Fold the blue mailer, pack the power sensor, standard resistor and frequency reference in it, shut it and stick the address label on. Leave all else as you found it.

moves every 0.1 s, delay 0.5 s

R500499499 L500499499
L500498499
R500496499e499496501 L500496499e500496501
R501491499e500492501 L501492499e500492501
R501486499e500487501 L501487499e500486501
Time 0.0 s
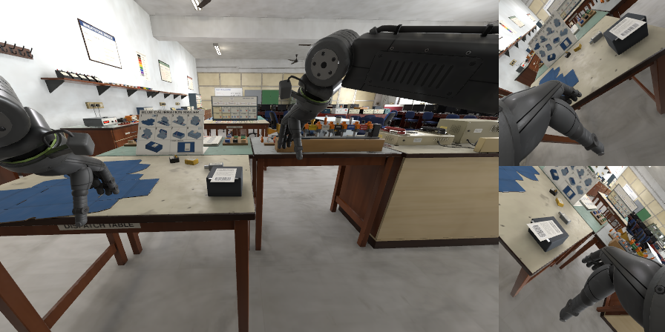C521 R524529348500600500477500597081t513490603i518589604m503590605r489590602l476588586e584506277 L428545314500600500523500403081t513510603i518411604m503410605r489410602l476412586e390514230 E487521

R501482499e500482501 L500482499e500482501
R500478499e500477501 L500477499e500477501
R500473499e499474501 L500473499e500474501
R500469499e498472501 L500469499e501472501
R500467499e497472501 L500467499e502472501
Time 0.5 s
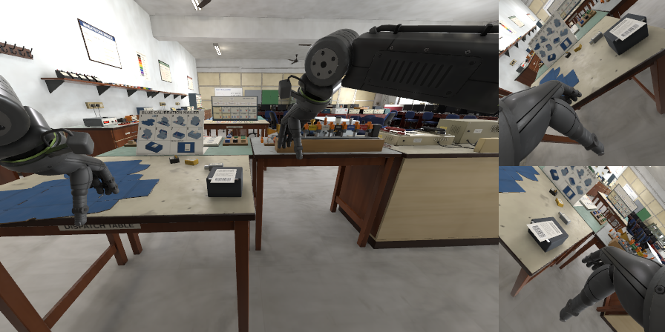C521 R524529348500600500477500597081t513490603i518589604m503590605r489590602l476588586e584506277 L428545314500600500523500403081t513510603i518411604m503410605r489410602l476412586e390514229 E487521

R500468499e498473501 L500468499e502472501
R500470499e499473501 L501471499e501473501
R500472499e500473500 L501473499e500473501
R501473499e500473500 L501473499e500473501
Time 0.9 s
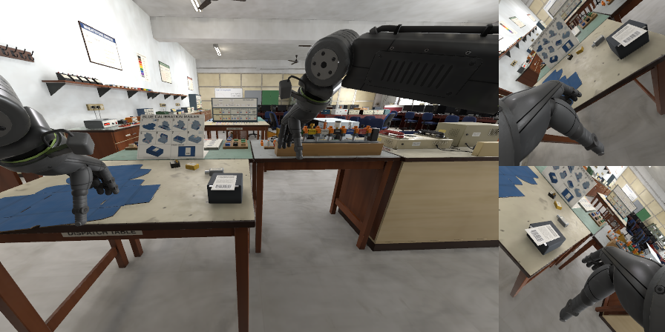C521 R524529348500600500477500597081t513490603i518589604m503590605r489590602l476588586e584506277 L428545314500600500523500403081t513510603i518411604m503410605r489410602l476412586e390514230 E487521

R501473498e500473500 L500473499e500474501
R501472498e500474501 L500472499e500474501
R500473499e500474501 L500473499e500474501
R500473499e499474501 L500472499e500473501
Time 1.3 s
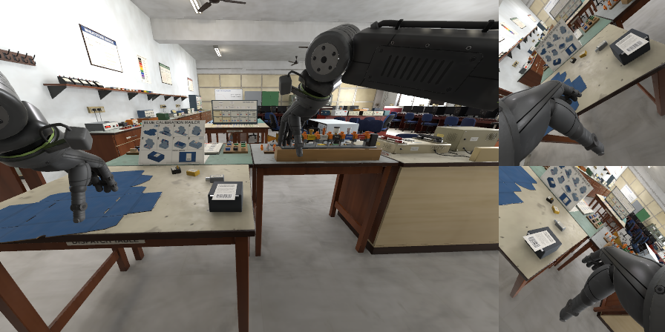C521 R524527348500600500477500597081t513490603i518589604m503590605r489590602l476588586e583506277 L428544314500600500523500403081t513510603i518411604m503410605r489410602l476412586e391513230 E487521

R500474499e499474501 L500474499e500474500
R500474499e500474501 L501474499e500474500
R500473499e499474501 L501473498e500474501
R500474499e500474501 L501473499e500474501
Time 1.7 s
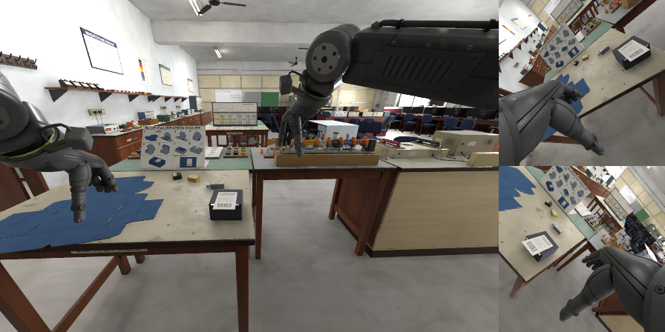C521 R524527348500600500477500597081t513490603i518589604m503590605r489590602l476588586e584506277 L428544314500600500523500403081t513510603i518411604m503410605r489410602l476412586e391513230 E487521

R501473499e499474500 L500472499e500474501
R501473499e500474500 L500474499e500474501
R501472499e499474501 L500473499e500473500
R500474498e500474501 L501474499e500473500
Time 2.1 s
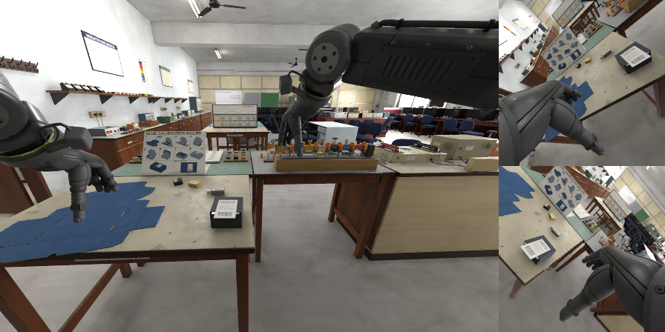C521 R524527348500600500477500597081t513490603i518589604m503590605r489590602l476588586e584506277 L428544314500600500523500403081t513510603i518411604m503410605r489410602l476412586e391513229 E487521

R500474498e500474501 L501473499e500473501
R500473499e499473501 L500473498e500474501
R500472499e499473501 L500473498e500474501
R500473499e499474501 L500474499e500474501
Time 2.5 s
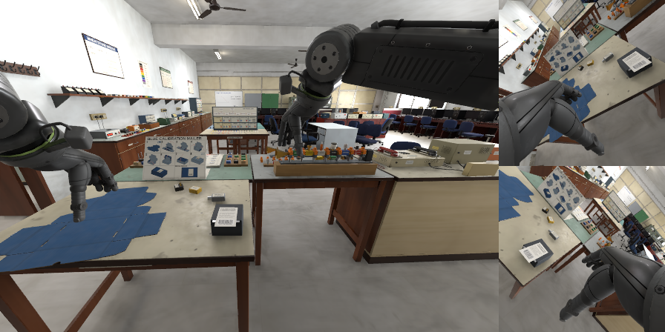C521 R524527348500600500477500597081t513490603i518589604m503590605r489590602l476588586e583506277 L428544314500600500523500403081t513510603i518411604m503410605r489410602l476412586e391513230 E487521

R500473498e499474501 L500473499e501474501
R501474499e500475501 L500474499e500474501
R501473499e500474501 L501473499e500474501
R501473499e500473501 L501473499e500473501
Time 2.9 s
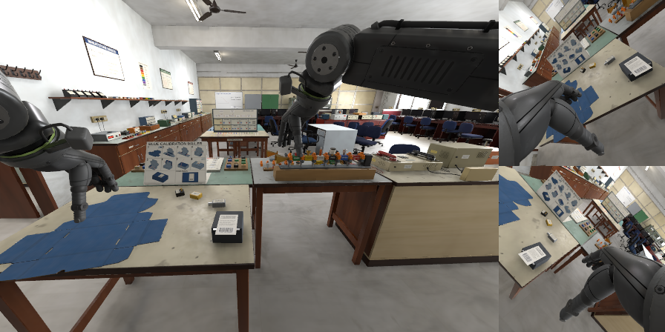C521 R524527348500600500477500597081t513490603i518589604m503590605r489590602l476588586e584506277 L428544314500600500523500403081t513510603i518411604m503410605r489410602l476412586e391513230 E487521

R500473498e499473500 L501473499e500473501
R500473498e499473500 L500473498e500473501
R500475498e500474501 L500475498e500474500
R500478499e501475501 L500478498e499475501
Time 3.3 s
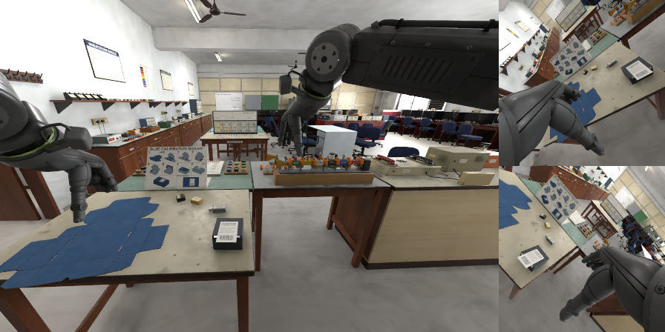C521 R524527348500600500477500597081t513490603i518589604m503590605r489590602l476588586e584506277 L428544314500600500523500403081t513510603i518411604m503410605r489410602l476412586e391513229 E487521

R501483499e501479501 L500483499e499479501
R501488499e501485501 L500488499e500485501
L500493499
hold
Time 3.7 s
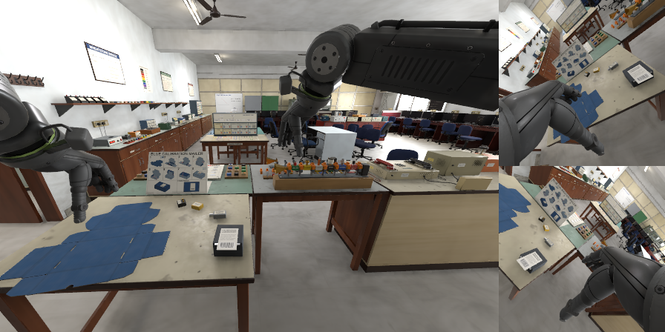C521 R524527348500600500477500597081t513490603i518589604m503590605r489590602l476588586e584506277 L428544314500600500523500403081t513510603i518411604m503410605r489410602l476412586e391513229 E487521

hold
hold
hold
Lt500504499i500495498m500498499r500499500
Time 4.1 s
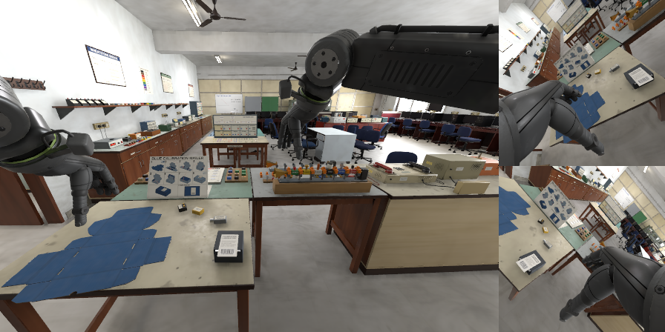C521 R524529348500600500477500597081t513490603i518589604m503590605r489590602l476588586e584506277 L428546314500600500523500403081t513510603i518411604m503410605r489410602l476412586e390514229 E487521

Lt499511494i500487493m500491495r500495497l500498498
Lt500517490i500482489m500486492r500491495l500494496
Lt500517488i500484488m500485490r500483489l498487490
Lt500511490i500488490m500490492r500487491l498485487
Lt500506494i500497496m500491493
Li500497496r500494494
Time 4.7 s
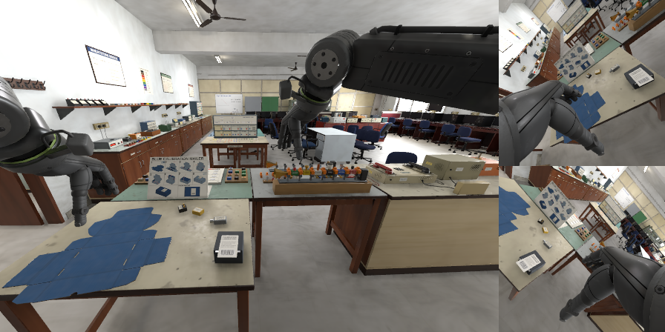C521 R524529348500600500477500597081t513490603i518589604m503590605r489590602l476588586e584506277 L428546314500600500523500403081t513511603i518410604m503410605r489410602l476412586e390514229 E487521

Ll499496496
Ri500501500 Li500498498
Rt500496499i500505498m500502499r500501500
Rt500489494i500512493m500509495r500506497l500502498
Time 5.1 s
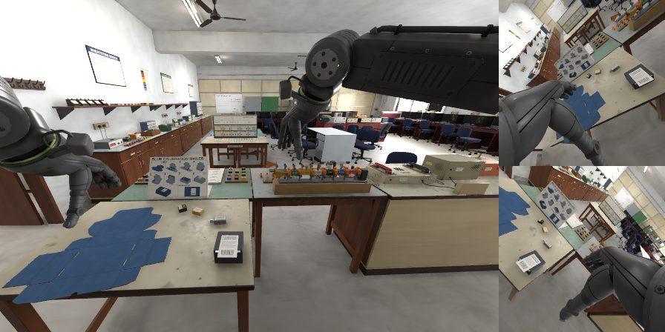C521 R524529348500600500477500597081t513490603i518589604m503590605r489590602l476588586e584506277 L428546314500600500523500403081t512529592i518393593m503395595r489395593l475402578e390514229 E487521

Rt499484490i500518488m500513492r500513492l500506496 Ll500499499
Rt499484488i500517487m500518487r500515490l499513489
Rt499489490m500513490r500515489l498515487
Rt499494494m500509493
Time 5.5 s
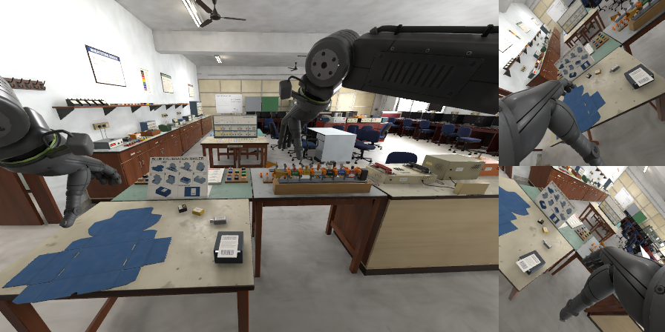C521 R524529348500600500477500597081t513490603i518589604m503590605r489590602l476588586e584506277 L428546314500600500523500403081t512531589i518390590m503389591r489389588l474396571e390514229 E487521

Rt501497497r500506495
Rl499504495
R502505500 L502505501
R506524503499502499500e509511508 L507523507499498500500
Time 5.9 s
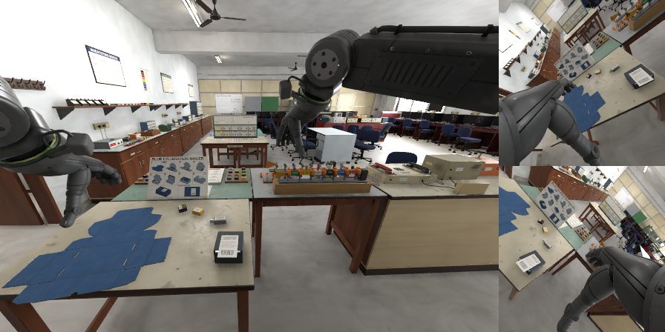C521 R524529348500600500477500597081t512475595i518604595m503602598r489601596l476593582e584506277 L428546314500600500523500403081t512531589i518390590m503389591r489389587l474394569e390514229 E487521

R510544507499504499500e515519513 L511542514498496501500
R513558510498505498500e519526518 L515554519497495501500
R514563511498505498500e518528517 L516558521497495501500e506510537
R515563510498505498500e516528517 L516558521497495501500
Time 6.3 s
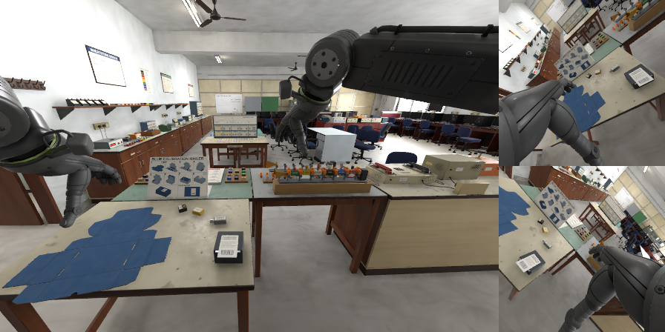C521 R524529348500600500477500597081t512469589i518610590m503611591r489611588l475604572e584506277 L428545314500600500523500403081t512531589i518390590m503389591r489389587l474394569e390514229 E487521

R514562508498505499500e515530517 L515558520498495501500
R513561508498505499500 L515558519498496500500e512514542
R513562508498505498500 L515558519498496500500e510523544
R513562509498505498500e508530517 L515558520498495500500
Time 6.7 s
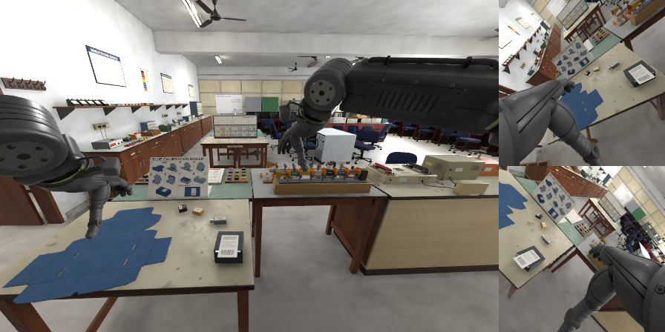C521 R527541350501600499481502598081t513469589i518610590m503611591r489611588l474605570e589511281 L431557318499600498527498404081t512531589i518390590m503389591r489389587l474394569e392513235 E487521

R513563510498505498500e509537519 L514559520498495501500
R514562510498505498500e508537519 L514558520498495501500e519528543
R515562510498505498500e506537517 L515558520497495501500e516537542
R514562509498505498500e503534515 L515558520497495501500
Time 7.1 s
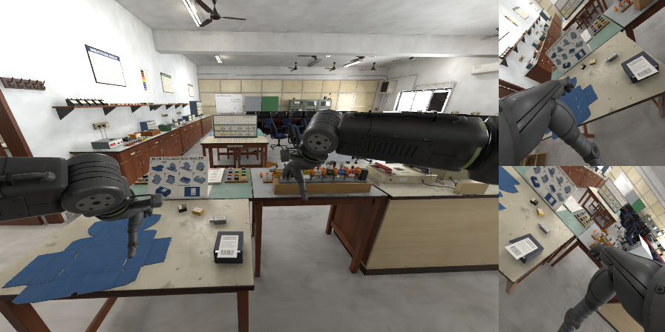C521 R531563353503600496487505599081t513469589i518610590m503611591r489611588l474605570e594521286 L436577325498600494532495405081t512531589i518390590m503389591r489389587l474394569e395517249 E487521

R513562509498505498500e501536515 L515558520498495501500
R513562509498505498500e499534514 L514559519498495501500
R513562509499505498500e499537513 L513552517498495500500
R513562509499505499500 L508534511499497500500
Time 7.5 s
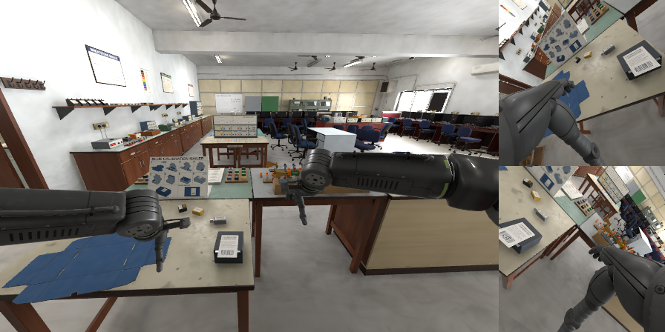C521 R536585357505600493493508599081t513469589i518610590m503611591r489611588l474605570e597532291 L441598333498600490538492408081t512531589i518390590m503389591r489389587l474394569e401525264 E487521

R512556508499504499500 L503516505
R508537504
R503516500500501499500
hold
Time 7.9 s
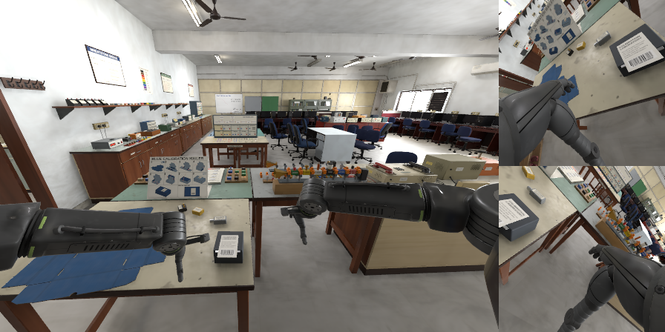C521 R541607361507599490499511599081t513469589i518610590m503611591r489611588l474605570e598544296 L446618340497599486543489411081t512531589i518390590m503389591r489389587l474394569e408538277 E487521

hold
R499499499
hold
hold
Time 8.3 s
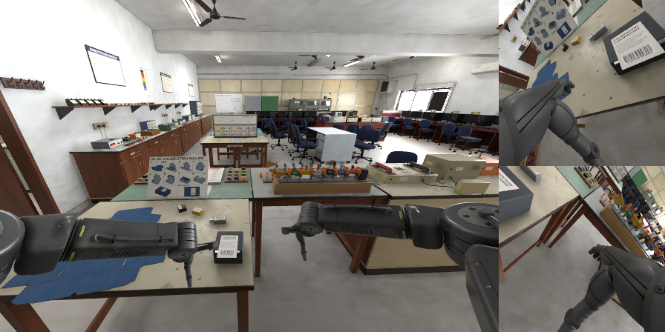C521 R545626364508599487504513599081t513469589i518610590m503611591r489611588l474605570e596554299 L449627343498599485546488412081t512531589i518390590m503389591r489389587l474394569e412544281 E487521

hold
R499498498 L499498498
R499498498
R499498498
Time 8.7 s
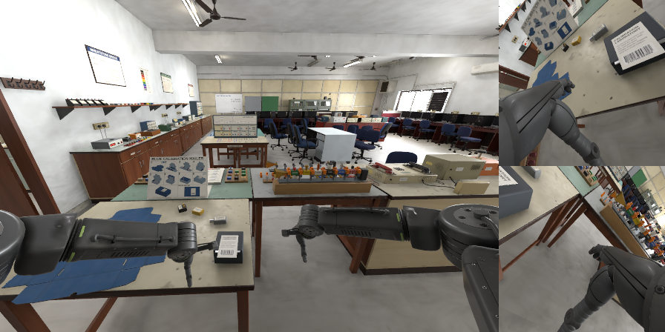C521 R545627364508599487504512599081t513469589i518610590m503611591r489611588l474605570e596555300 L448627343498599485546488412081t512531589i518390590m503389591r489389587l474394569e412544281 E487521

L499499498
hold
hold
hold
B501502500
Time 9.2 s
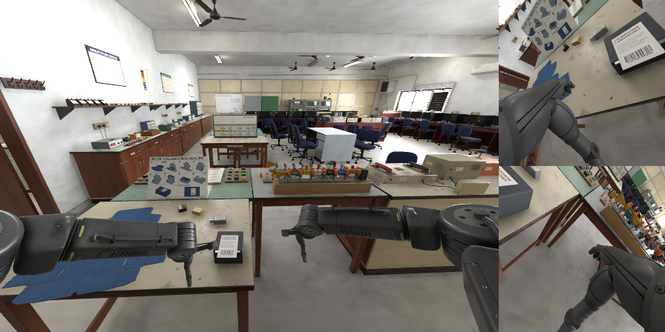C521 R545627364508599487504512599081t513469589i518610590m503611591r489611588l474605570e596555300 L448627343498599485546488412081t512531589i518390590m503389591r489389587l474394569e412544281 E487521

B503507500
B506513500
B509519500
B511525500
B514531500
B516537500
B518542500
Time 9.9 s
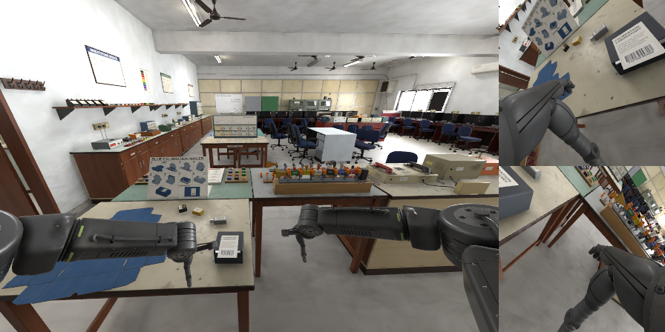C521 R545627364508599488504512599081t513469589i518610590m503611591r489611588l474605570e595554300 L448627343497599485546488412081t512531589i518390590m503389591r489389587l474394569e411544281 E487521

B520547500
B523551500
B525555500
B526558500
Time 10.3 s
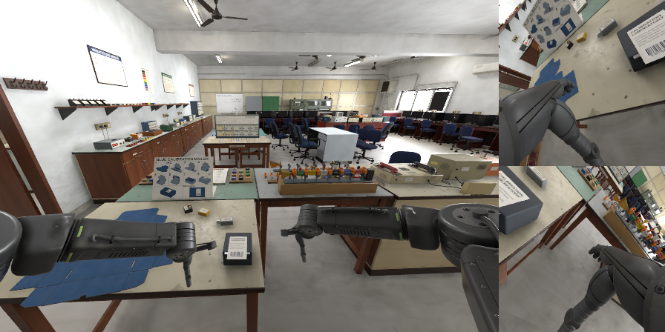C521 R545627364508599487504512599081t513469589i518610590m503611591r489611588l474605570e595554300 L448627343498599485546488412081t512531589i518390590m503389591r489389587l474394569e411544281 E487521

B527561500
B528564500
B529566500
B530567499
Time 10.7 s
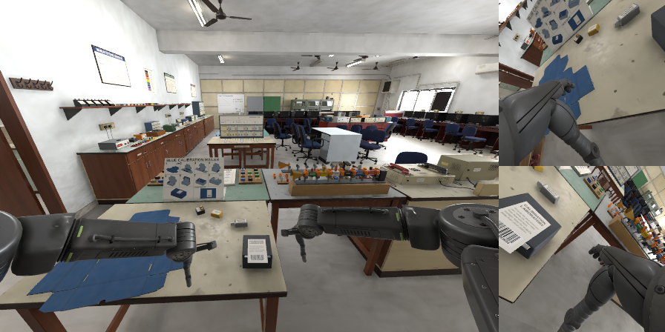C521 R545627364508599488504512599081t513469589i518610590m503611591r489611588l474605570e595554300 L448627343498599485546488412081t512531589i518390590m503389591r489389587l474394569e411544281 E487521

B530567499
B530568500
B530567500
B530566500
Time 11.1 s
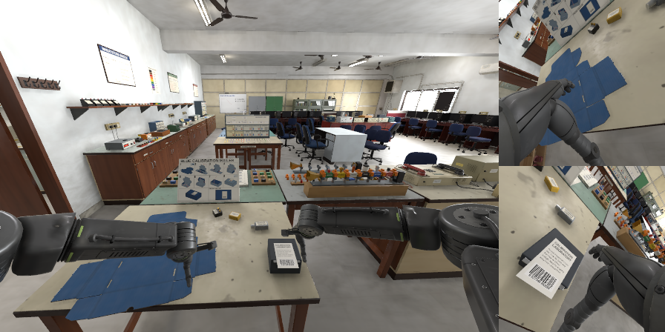C521 R545627364508599487504512599081t513469589i518610590m503611591r489611588l474605570e596554300 L448627343498599485546488412081t512531589i518390590m503389591r489389587l474394569e411544281 E487521

B529564500
B527562500
B526560500
B525557500
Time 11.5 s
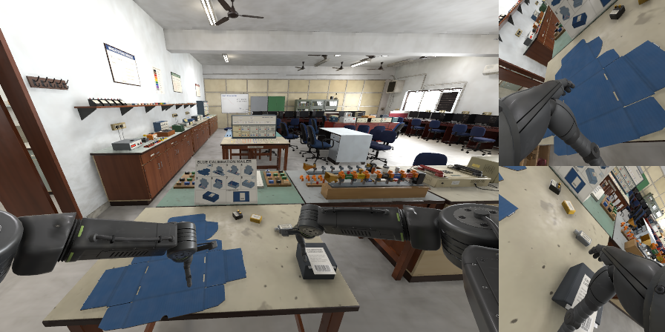C521 R545627364508599487504512599081t513469589i518610590m503611591r489611588l474605570e596554300 L448627343498599485546488412081t512531589i518390590m503389591r489389587l474394569e412544281 E487521

B523552500
B521548500
B519543500
B517538500
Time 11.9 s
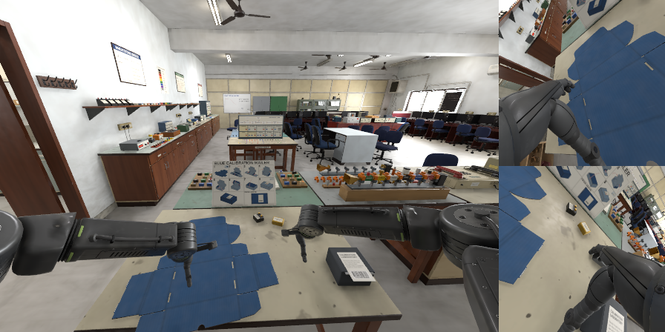C521 R545627364508599487504512599081t513469589i518610590m503611591r489611588l474605570e597554300 L449627342498599485546488412081t512531589i518390590m503389591r489389587l474394569e412544281 E487521

B515533500
B513528500
B510521500
B507515500
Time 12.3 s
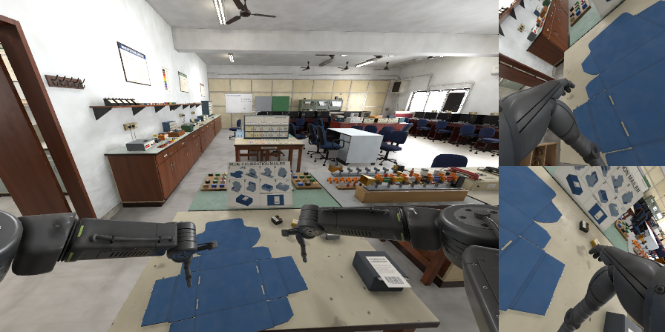C521 R546627364508599487504512599081t513469589i518610590m503611591r489611588l474605570e597554300 L449627342498599485545488412081t512531589i518390590m503389591r489389587l474394569e413544281 E487521

B504509500
hold
hold
hold
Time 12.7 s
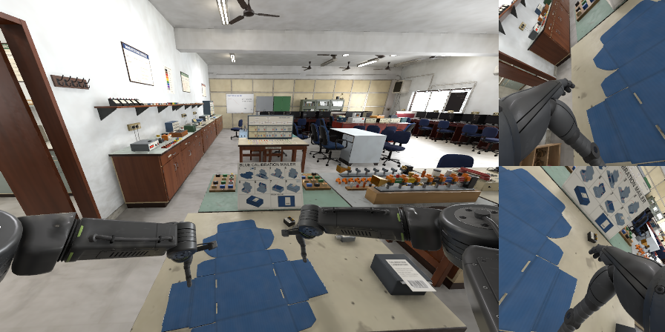C521 R546627364508599487504512599081t513469589i518610590m503611591r489611588l474605570e597554300 L449627342498599485545488412081t512531589i518390590m503389591r489389587l474394569e412544281 E487521

E504512
E512539
E522571
E529594
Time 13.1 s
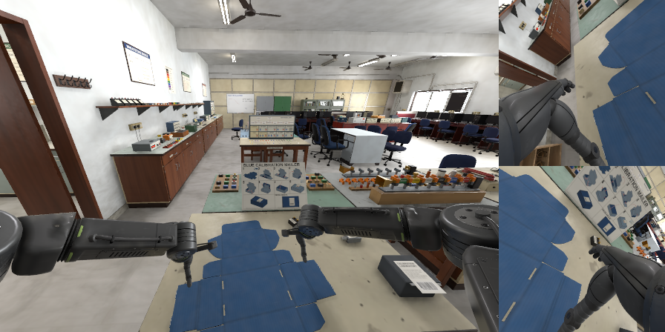C521 R546627364508599487504512599081t513469589i518610590m503611591r489611588l474605570e597554300 L449627342498599485545488412081t512531589i518390590m503389591r489389587l474394569e413544281 E487521

E530597
E525579
hold
hold
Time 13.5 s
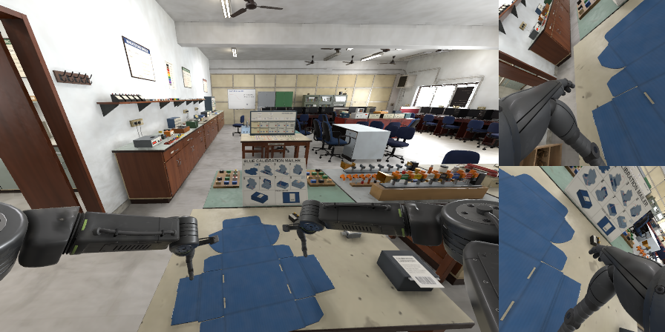C524 R547626363508599487506512599081t513469589i518610590m503611591r489611588l474605570e597553298 L450626343497599485544488411081t512531589i518390590m503389591r489389587l474394569e413542283 E488524

hold
hold
hold
hold
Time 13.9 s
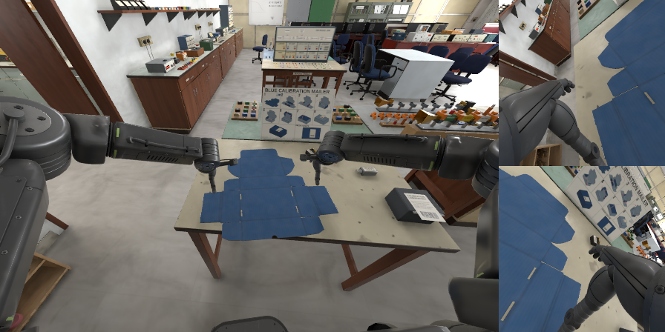C546 R564616359506599486518512598081t513469589i518610590m503611591r489611588l474605570e605544289 L465616351496599486533488406081t512531589i518390590m503389591r489389587l474394569e420533295 E495546

hold
R503517499 L503517499e501522506
R506535499 L507535500
R509550500 L510550501
R509553501 L511554502e514545510
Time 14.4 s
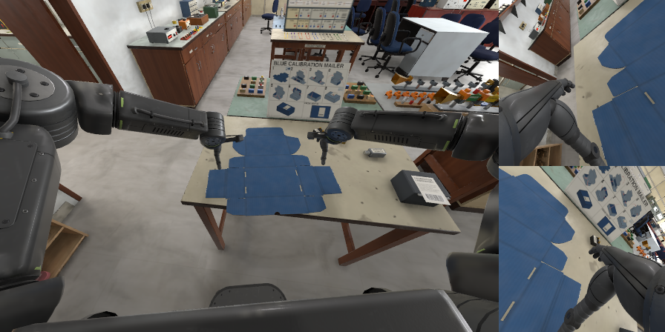C550 R567614358506599486520512597081t513469589i518610590m503611591r489611588l474605570e607542287 L468614353495599486531488406081t512531589i518390590m503389591r489389587l474394569e422531298 E496550

R510553500e494531506 L512554501e514547508
R509550499501501500500 L511550500
R506535498 L507535499
hold
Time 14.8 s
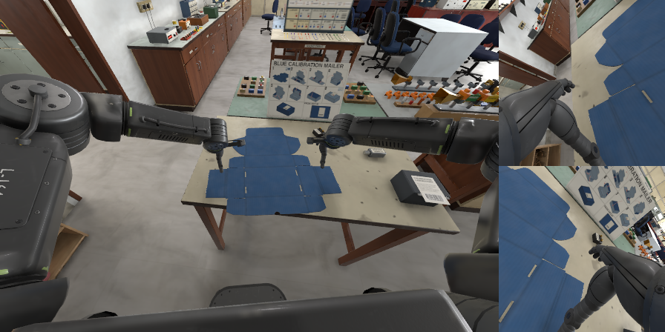C550 R569622358506599486520512597081t513469589i518610590m503611591r489611588l474605570e607544288 L470621353495599485531488406081t512531589i518390590m503389591r489389587l474394569e423536300 E496550

hold
hold
hold
hold
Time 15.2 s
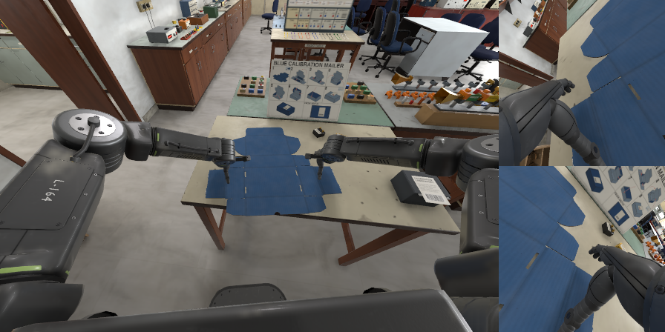C550 R572640359506599486521513597081t513469589i518610590m503611591r489611588l474605570e605554290 L474640354495599485531487406081t512531589i518390590m503389591r489389587l474394569e427551302 E496550

R499500499 L499501499
R499503499 L499503499
R499505499 L499505499500501500500
R499506499 L499506499
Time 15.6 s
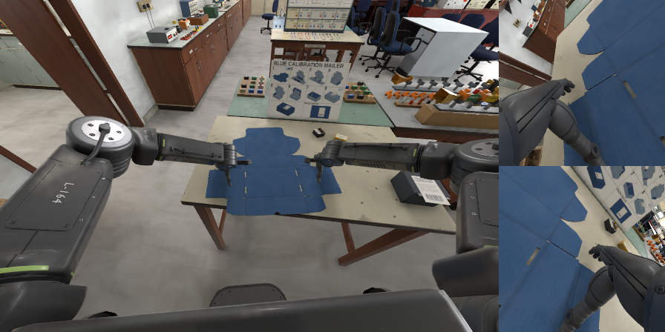C550 R572643359506599487521512597081t513469589i518610590m503611591r489611588l474605570e605556290 L474642354495599486531488406081t512531589i518390590m503389591r489389587l474394569e429555303 E496550

R498506499 L499506499
R498505499 L498506499
R498505499 L498506499
R499505499 L498507499
R499506499 L499507499e500512499
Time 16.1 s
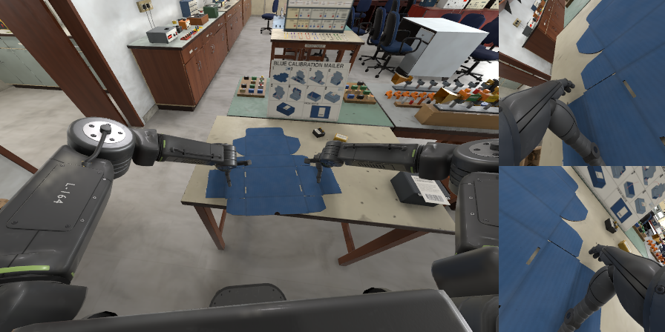C550 R572644359506599487521512597081t513469589i518610590m503611591r489611588l474605570e604557290 L474643354495599486530488406081t512531589i518390590m503389591r489389587l474394569e429556303 E496550

R499506499 L499507499e498514498
R499498499 L499498499e500500500
Le502494501
Rm501498501 Lm500502501
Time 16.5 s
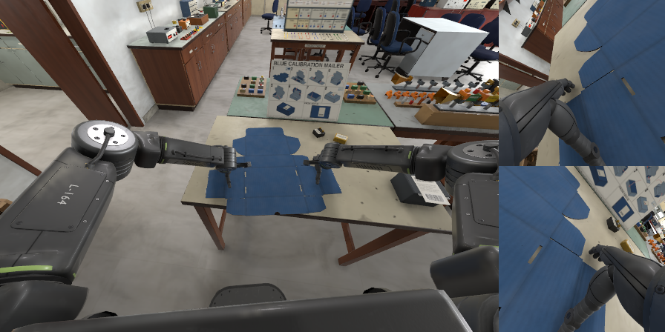C550 R572646359506599487521512597081t513469589i518610590m503611591r489611588l474605570e604558291 L474646354495599486530488405081t512531589i518390590m503389591r489389587l474394569e429557303 E496550

hold
L499499498
hold
R496499497499500500500 L501500498
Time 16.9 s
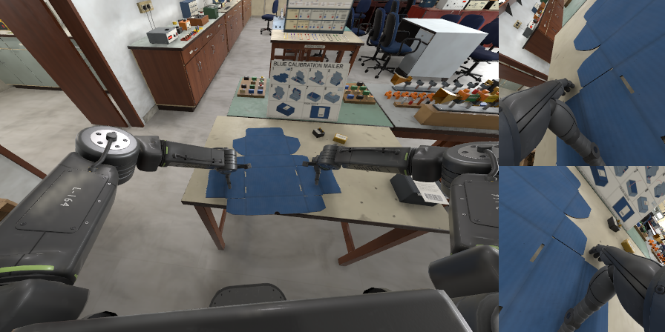C550 R572647359506599488521511597081t513469589i518610589m503612590r489611588l474605570e603559292 L474647355495599487530489405081t512531589i518389589m503388590r489389587l474394569e429560304 E496550

R489500495m500501500 L506500496e503505500
R486500490 L509501494500500499500e501508499
R488500485 L510501492e501511499
R493500478500501500500 L507501490e499509499
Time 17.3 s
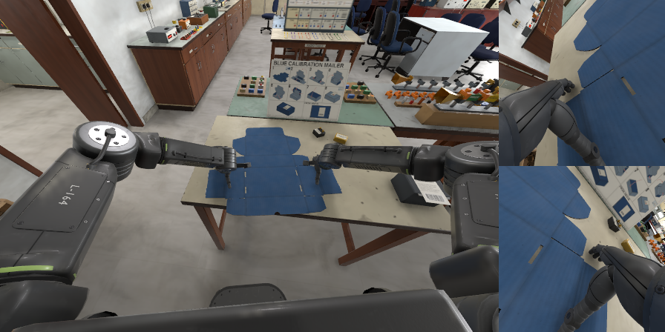C550 R572646359506599487521512597081t513469589i518610589m504610591r489611588l474605570e603558291 L474646354495599486530488405081t512531589i518390589m503390591r489389587l474394569e429558303 E496550

R496500470500503501500m500499501 L504501487m501501501
R496499462499505501500 L501500483500502500500
R496499455499507500500 L498500477500505500500
R496499451499507500500m499498501e514500484 L496500472500508500500m501503502
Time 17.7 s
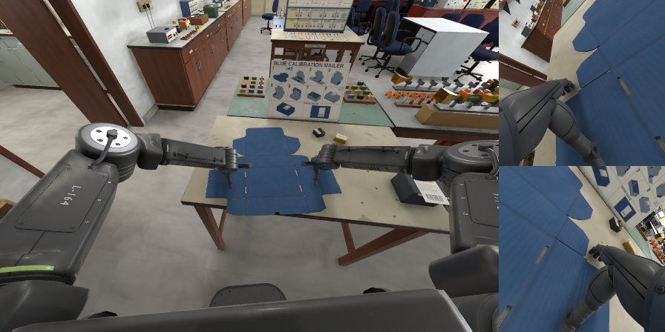C550 R569647357506599486521512597081t513469589i518610590m504611590r489611588l474605570e603559291 L475647353495599486530488405081t512531589i518390589m503389590r489389587l474394569e430559303 E496550

R495500449499508500500e513502484 L495500468499509499500
R495500452499507500500i500499501e511502486 L495500469499509499500
R496500460499506500500m500499500e508503489 L496501472499508500500
R497500472499504500500e505502493 L497501479499506500500
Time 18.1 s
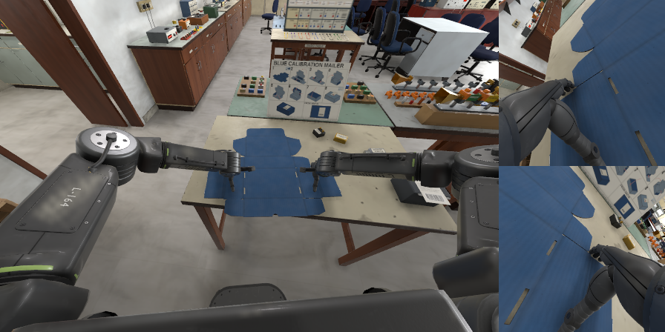C550 R568646349505599486524512596081t513469589i517611589m504612590r489611588l474605570e607559288 L478647350495599486529488405081t512531589i517389589m503388590r489389587l474394569e429560302 E496550

R498500484e502501497 Lm499503502
Li500501501
hold
Rm501499501
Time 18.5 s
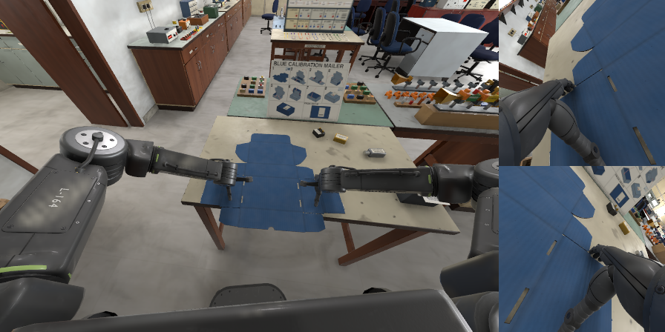C550 R566647332504599486533512594081t513469589i518611589m503611591r489611588l474605570e612560282 L476647340494599487520489403081t512531589i518389589m504389590r489389587l474394569e423559301 E496550

Ri501498501 L499501498
R500496500 L500499497500501500500i501502501m499504503
R499481502500500500500 L502491494501505499500
R499464507 L506483490502511498500
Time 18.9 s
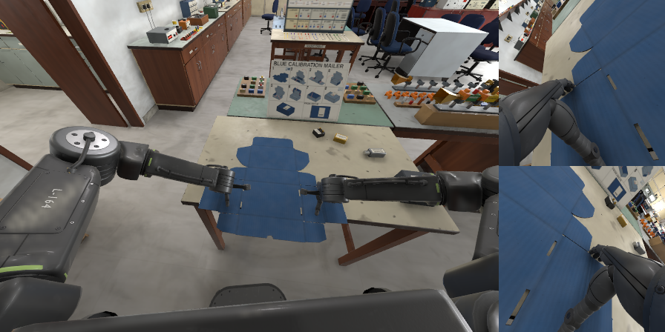C550 R566647325503599485536513593081t513469589i517611589m503611590r489611588l474605570e613560280 L476647335494599488515489402081t512531589i517389589m504388590r489389587l474394569e421559301 E496550

R497457516501498501500i500501500m500501500 L513485485505519496500m500501500
R497459527501497501500 L519493479507525495500i500499500m501498499e491496497
R495466539502495501500 L525500476508529494500i500499499m501498498e495502498
R495472549502494501500e488486518 L529502475508531494500e498504499
R494476554503494501500e484487521 L532502473508531494500m500499499e499509499
